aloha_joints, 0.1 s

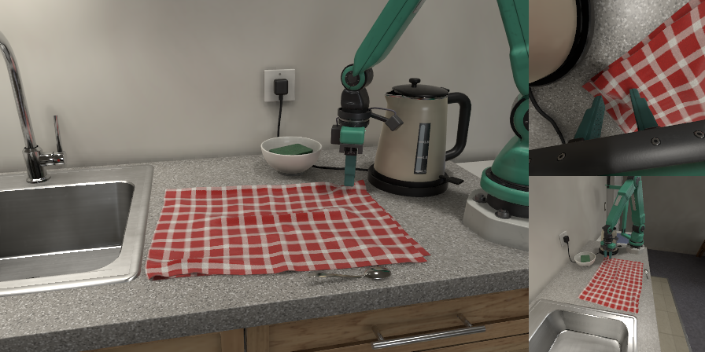R joints -4 17 133 30 -16, 323 22 37, 0 0 -100, -35 94 0, 37. Camera -6 842 400, 52 -76 -38, -83 -56 -1
[-0.068, 0.299, 2.315, 0.532, -0.286, 0.34]

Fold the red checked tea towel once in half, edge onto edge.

[-0.065, 0.346, 2.319, 0.481, -0.289, 0.23]
